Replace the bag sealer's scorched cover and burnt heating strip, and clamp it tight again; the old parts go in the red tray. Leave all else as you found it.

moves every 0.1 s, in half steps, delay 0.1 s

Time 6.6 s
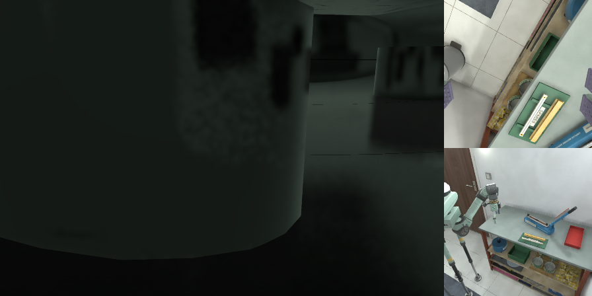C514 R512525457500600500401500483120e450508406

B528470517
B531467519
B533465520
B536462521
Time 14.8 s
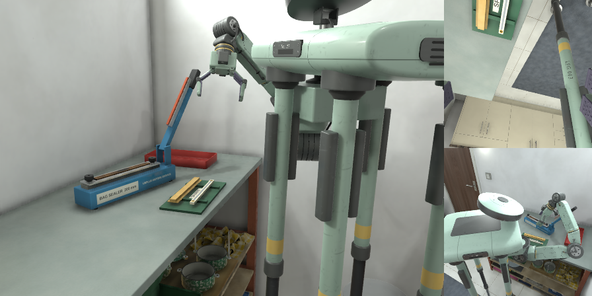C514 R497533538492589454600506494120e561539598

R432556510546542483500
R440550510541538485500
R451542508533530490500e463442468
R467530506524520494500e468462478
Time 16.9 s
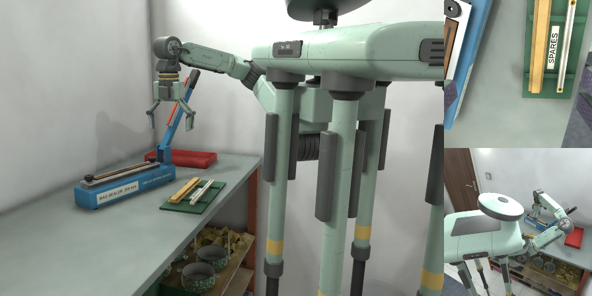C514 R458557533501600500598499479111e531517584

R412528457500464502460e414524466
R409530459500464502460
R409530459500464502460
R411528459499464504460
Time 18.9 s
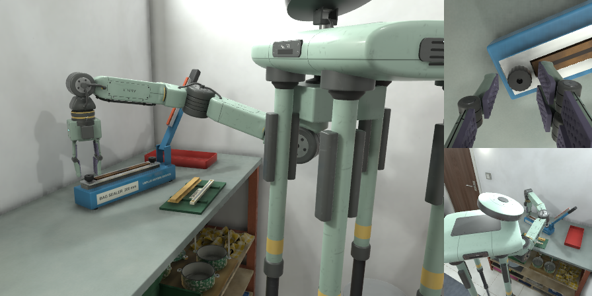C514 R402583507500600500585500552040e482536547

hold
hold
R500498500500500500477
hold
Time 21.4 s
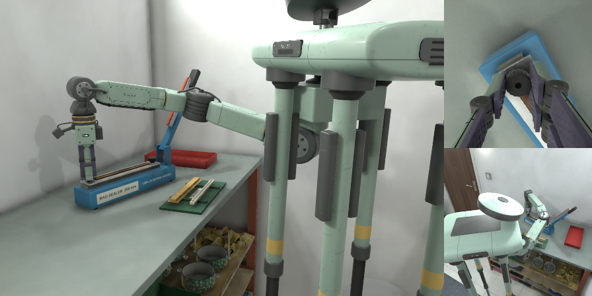C514 R403584507500600500452500588024e481540548

R498500500500388500500
R498500500500392500500
R498500500500390500500
R500500500500390500500
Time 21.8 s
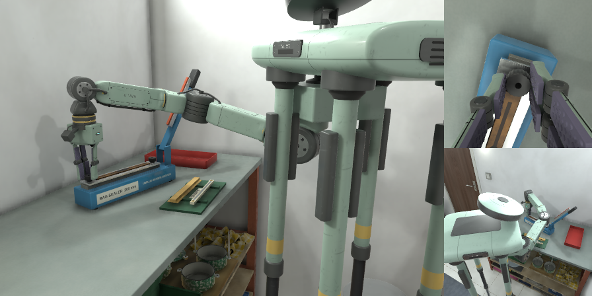C514 R403584507500600500402500522024e481541549

R498500500500390500500
R498500500500390500500
R498500500500390500500
R498500500500388500500
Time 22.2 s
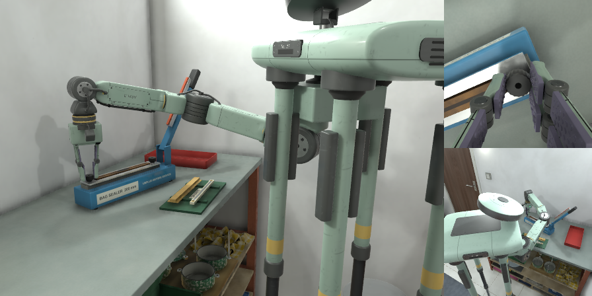C514 R403584507500600500418500443024e481542549

R498500500500400500512e498510500
R498500500500450500500
R498500500500510500500
R500500500500566500500
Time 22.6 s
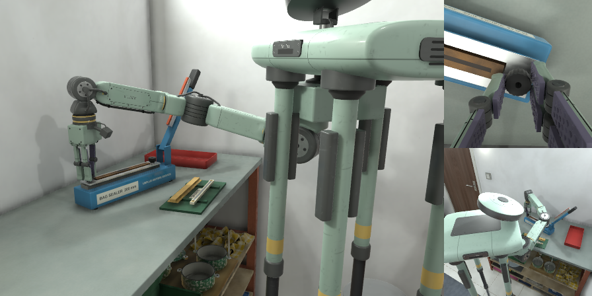C514 R402584507500600500469500405028e480543549

R502500500500602500500
R502500500500614500500
R500500500500618500500
R500500500500618500500
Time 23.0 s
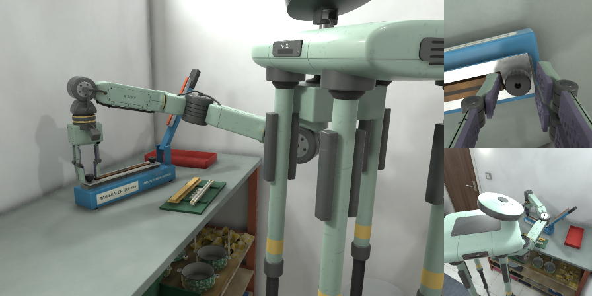C514 R403584507500600500417500444036e480542549

R500500498500618500500
R500500498500618500500
R500500500500618502500
R500500500500620502500e501500502
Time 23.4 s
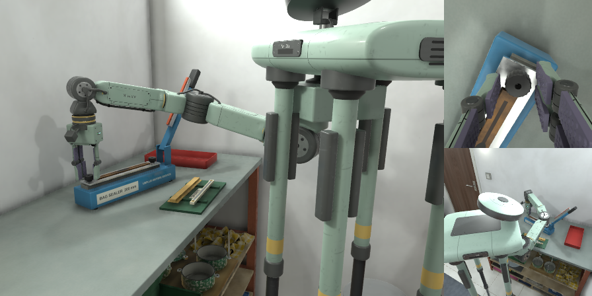C514 R403584507500600500404500528036e481541548

R500500500498616500500
R498500500498620500500
R500498500500616500500
R500500500500618500500
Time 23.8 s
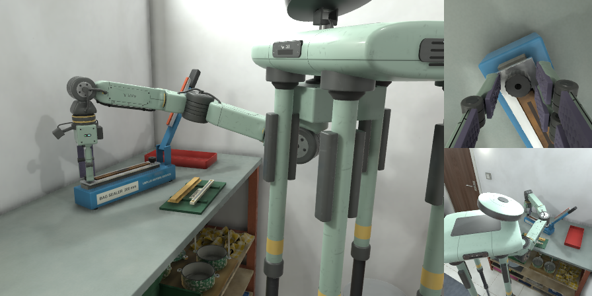C514 R402584507500600500462500592036e481540549

R500500500500618500500
R500500500500618500500
R500500500500608500481
R500500502500552500500
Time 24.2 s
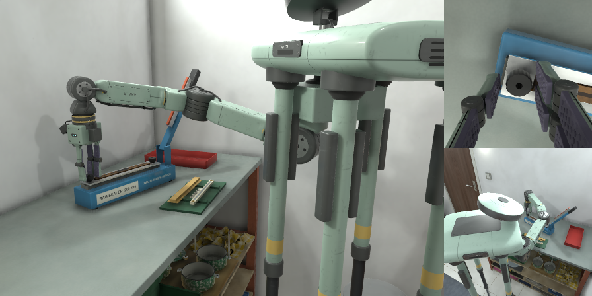C514 R403584507500600500548500588036e481538548

R500500500500488500500
R500500500500434500500
R500500498500398500500
R500500498500384500500
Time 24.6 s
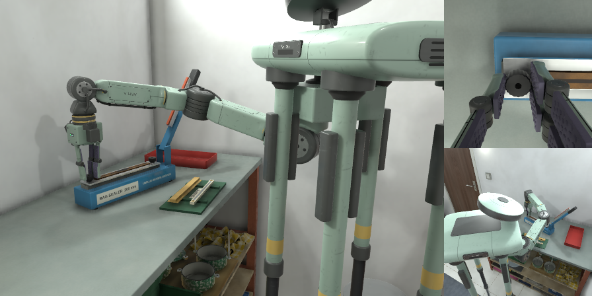C514 R403584507500600500550500587025e481538548

R500500500500384500500
R500500500500382500490
R500500500500380500500
R500500500500382500500
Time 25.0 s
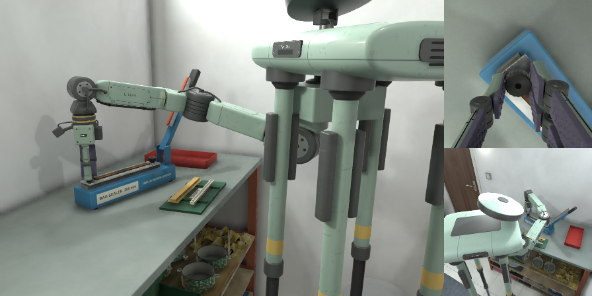C514 R403584507500600500465500594024e481540549

R500500500500382500500
R500500500500382500500
R500500500500382500500
R500500500500382500500
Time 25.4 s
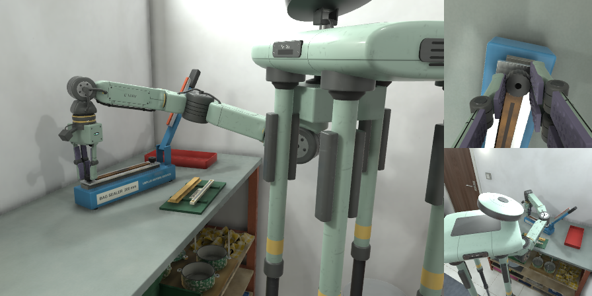C514 R403584507500600500405500532024e481541549

R500500500500382500500
R500500502500382500500
R498500501500382500500
R498496501500384500500
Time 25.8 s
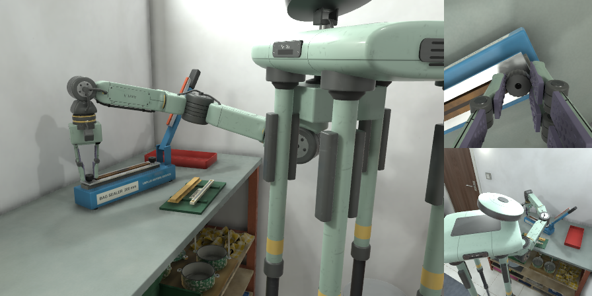C514 R403584507500600500416500445024e481542549

R498494501500390500500
R498494500501432502500
R498494500501476502500
hold
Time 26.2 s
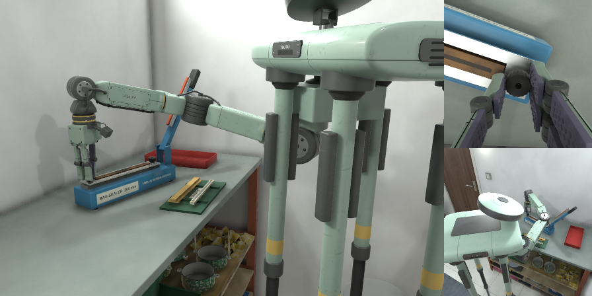C514 R403584507500600500473500404024e480543549

hold
R498496501500518500512
R498500500500538500500
R500502500500572500500e500506502
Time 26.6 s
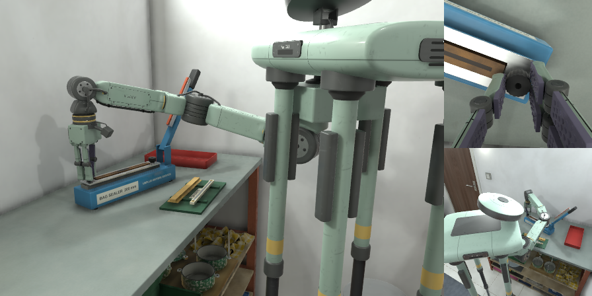C514 R403584507500600500471500404026e480542549

R502502500500602500500
R502500500500614500500
R500500498500620500500
R500500500500618500500
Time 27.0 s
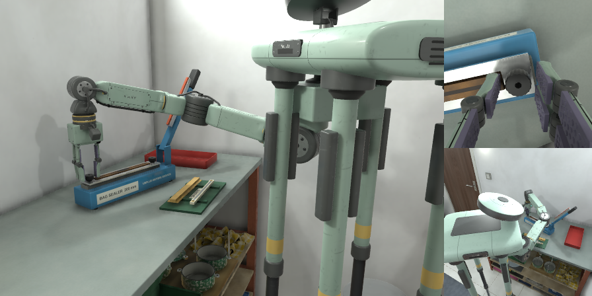C514 R403584507500600500417500444036e480543549

R500500500500618500500
R500500500500620500500
R500500500500618500500
R500500500500620500500
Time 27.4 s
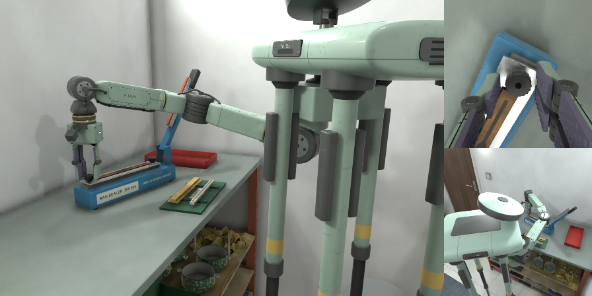C514 R403584507500600500404500528036e481541549

R500500500500620500500
R498500500500616500500
R498500500500618500500
R500500500500616502500e501500502
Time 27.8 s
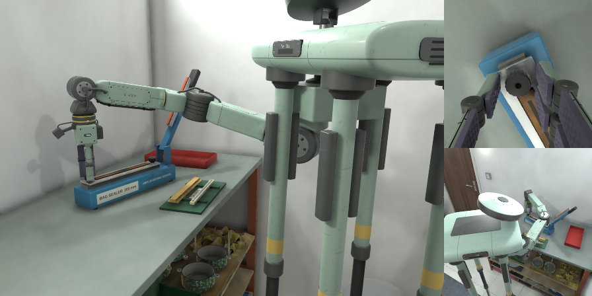C514 R403584507500600500463500593036e481539548

R500500500500618502500
R500500500500618500500
R500498500500606500481
R500500500500550500500
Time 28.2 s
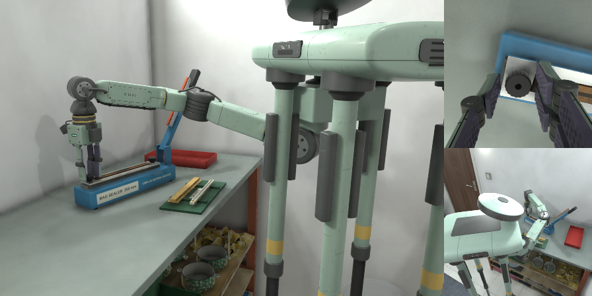C514 R402584507500600500549500587036e481539548

R500500500500488500500
R500500500500434500500
R500500498500398500500
R500500500500384500500
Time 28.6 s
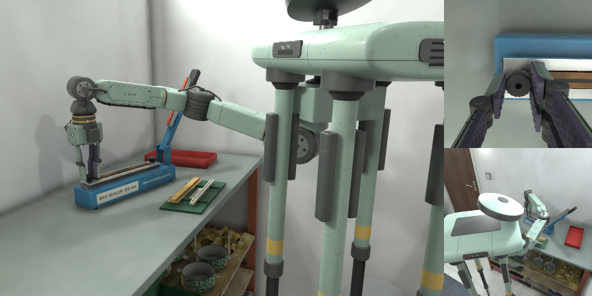C514 R403584507500600500550500587024e481538548

R500500500500382500500
R500500500500380500490
R500500500500384500500
R500500500500382500500
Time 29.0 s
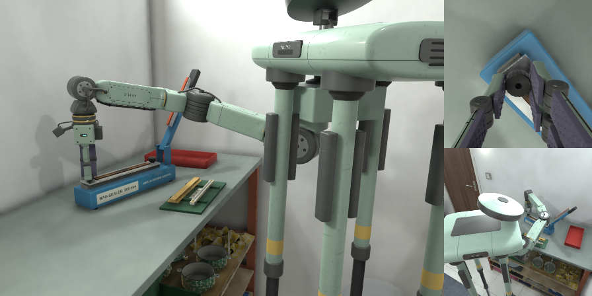C514 R403584507500600500465500594024e481540549

R500500500500382500500
R500500500500382500500
R500500500502380500500
R500500500502384500500
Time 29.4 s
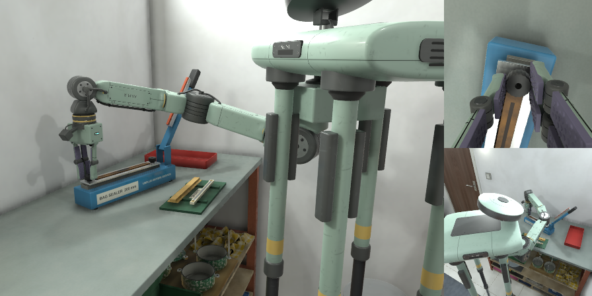C514 R403584507500600500405500531024e481541549

R500500502500382500500
R500500502500382500500
R498500501500380500500
R498500500500384500500
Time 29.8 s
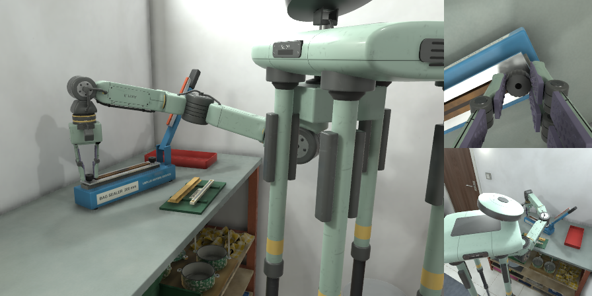C514 R403584507500600500416500445024e481542549

R498500500500392500512
R498500500500446500500
R500500500500510500500
R502500500500566500500
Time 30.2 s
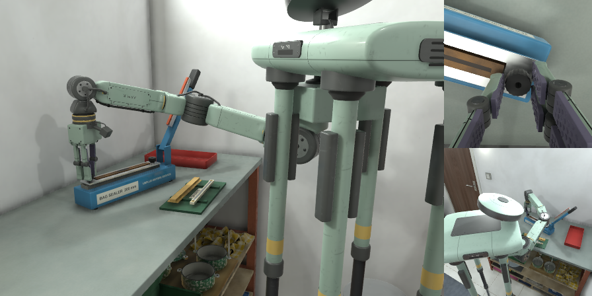C514 R402584507500600500469500405031e480543549

R500500500500600500500
R500500500500614500500e498502500
R500500498500618500500
R500500498500618500500
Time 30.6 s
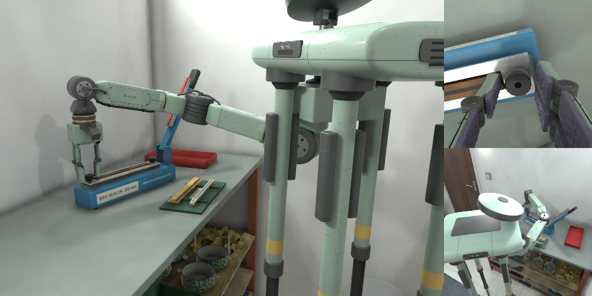C514 R403584507500600500417500444036e480542549

R500500500500620500500
R500500500500618500500
R500500500500618500500
R500500500500616500500
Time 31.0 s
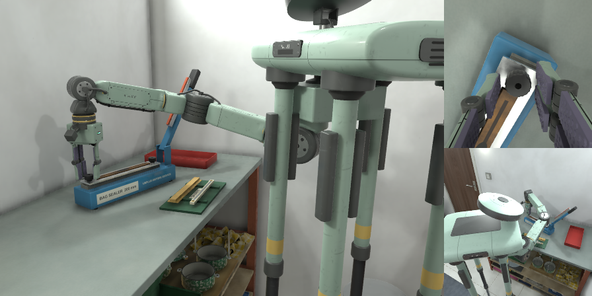C514 R403584507500600500404500529036e481541549

R500500500500616502500
R500500500500616502500
R500500500500620500500
R498500500498620500500
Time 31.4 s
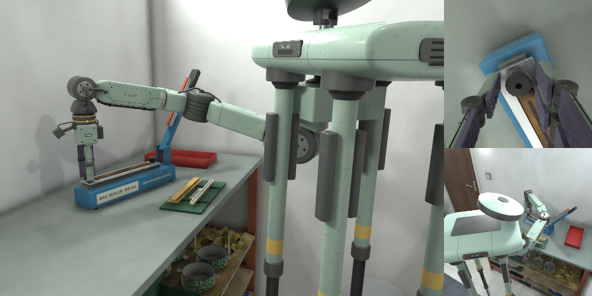C514 R403584507499600500461500592036e481540549

R498498500498618500500
R500500502500616500500e500498500
R500500500500606500481
R500502500500554500500
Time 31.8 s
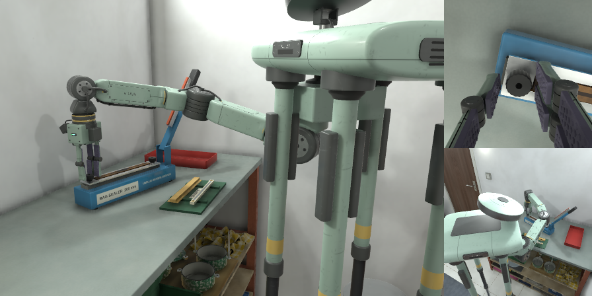C514 R402584507500600500548500588036e481538548

R500500500500488500500
R500500500500434500500
R500500498500398500500
R500500498500384500500
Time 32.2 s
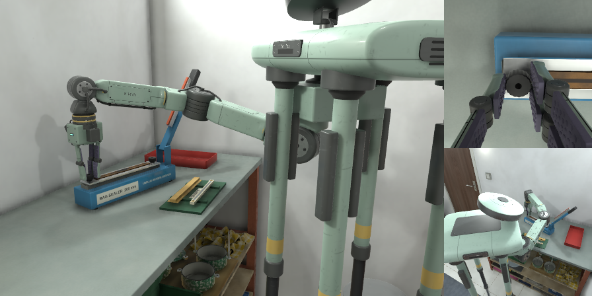C514 R403584507500600500550500587024e481539549

R500500500500380500500
R500500500500380500490
R500500500500382500500
R500500500500384500500
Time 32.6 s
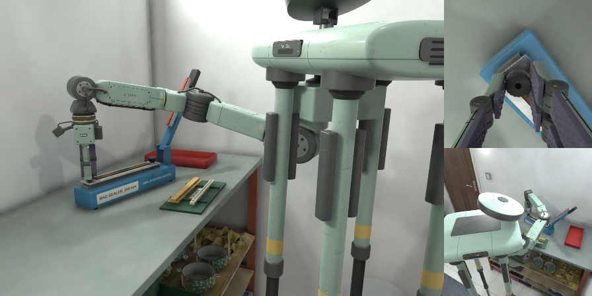C514 R403584507500600500464500593024e481540549

R500500500500382500500
R500500500500384500500
R500500500500380500500
R500500500500382500500
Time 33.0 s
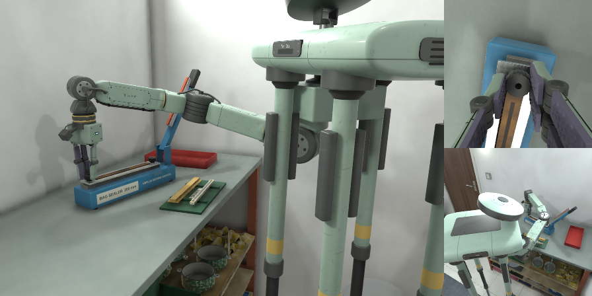C514 R403584507500600500405500532024e481541549

R500500500500382500500
R500500500500380500500
R500498500500380500500
R498496500500382500500
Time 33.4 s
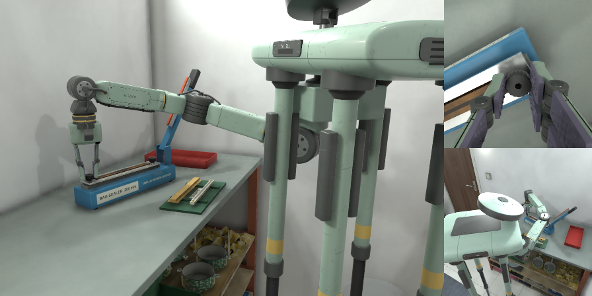C514 R403584507500600500416500446024e480542549

R498494500500392500500
R498494500500432502500
hold
hold
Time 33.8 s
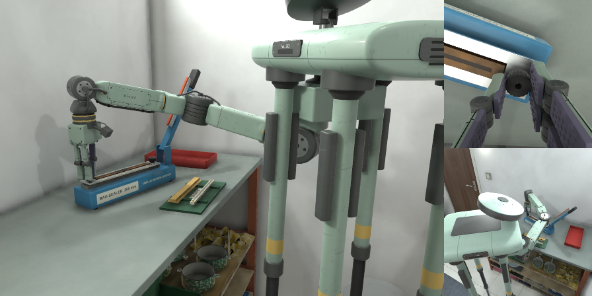C514 R403584507500600500474500403024e480543549

hold
R500496500500516502512
R500498500500536502500
R500502500500570500500e500502500
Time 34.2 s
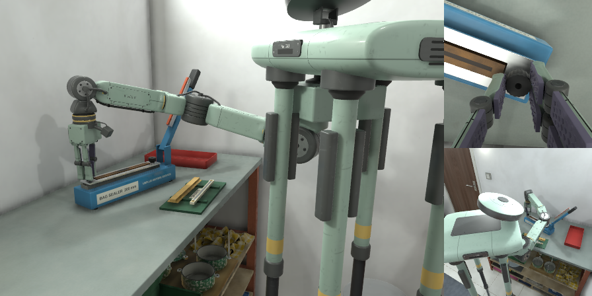C514 R403584507500600500471500404026e480543549

R500504502500602500500
R500502500500616500500
R500498500500618500500
R500498500500616500500
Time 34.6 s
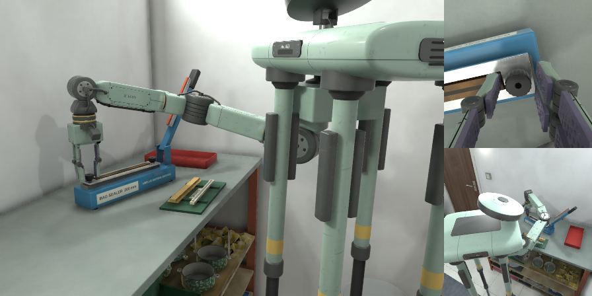C514 R403584507500600500417500444036e481542549

R500500498498618500500
R500500498498620500500e498504500
R500500500500618500500
R500500500500616500500
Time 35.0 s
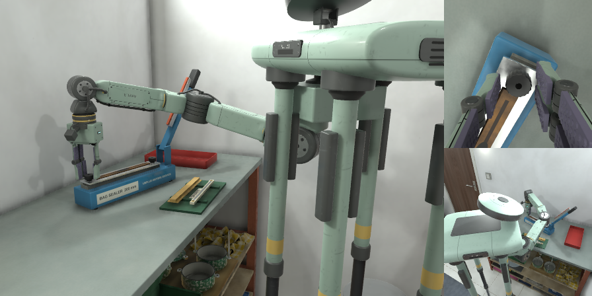C514 R403584507500600500405500530036e481542549

R500500500500618500500
R500500500500618500500
R498500500500620500500
R500500500500618500500
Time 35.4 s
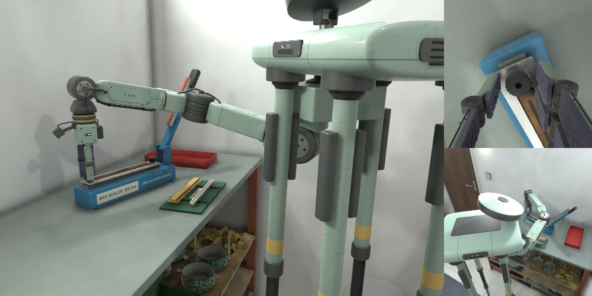C514 R403584507500600500462500592036e481540549

R500500500500616500500
R500500500500618500500
R500500500500608500481
R500500500500552500500
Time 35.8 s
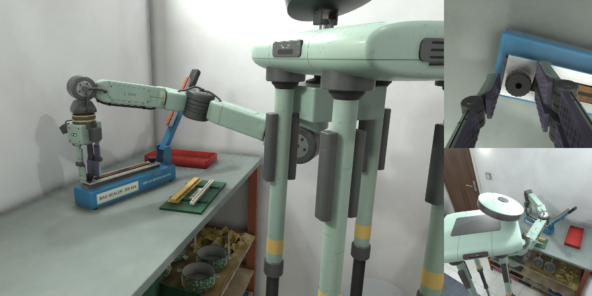C514 R403584507500600500548500588036e481538548

R500500500500490500500
R500500500500434500500
R500500500500398500500
R500500500500384500500
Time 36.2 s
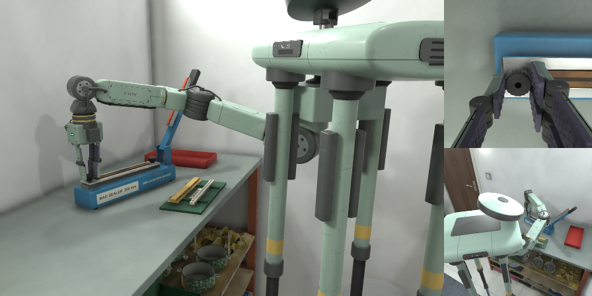C514 R403584507500600500550500587025e481538548

R500500500500384500500
R500500500500384500490
R500500500500382500500
R500500500500382500500
